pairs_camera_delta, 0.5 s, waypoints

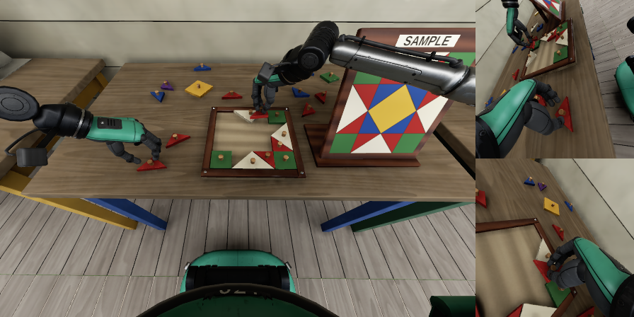R 75 -158 493, 0 56 83, -55 -69 47, 4, tips 15 36 124, 24 55 125, 6 56 125, -10 42 58, -22 41 52. L -249 -4 427, 0 55 84, -91 35 -23, 28, tips 15 -25 124, 24 -69 125, 6 -68 126, -10 -41 66, -21 -39 59. Base. Head 0 44. Camera 404, 0 -55 -83

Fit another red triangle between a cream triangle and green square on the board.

R: position x=+7 y=-5 z=+13 rotation rx=+0.6 ry=+2.8 rz=+4.1 grip=-4 thumb thumb_x=+1 thumb_y=+6 thumb_z=-2 index index_x=-1 index_y=-4 index_z=-1 middle middle_x=+0 middle_y=-2 middle_z=-1 ring ring_x=+0 ring_y=+0 ring_z=+0 little little_x=+0 little_y=+0 little_z=+0 | L: position x=+0 y=+0 z=+0 grip=-1 thumb thumb_x=+0 thumb_y=+0 thumb_z=+0 index index_x=+0 index_y=-1 index_z=+0 middle middle_x=+0 middle_y=+0 middle_z=+0 ring ring_x=+0 ring_y=+0 ring_z=+0 little little_x=+0 little_y=+0 little_z=+0
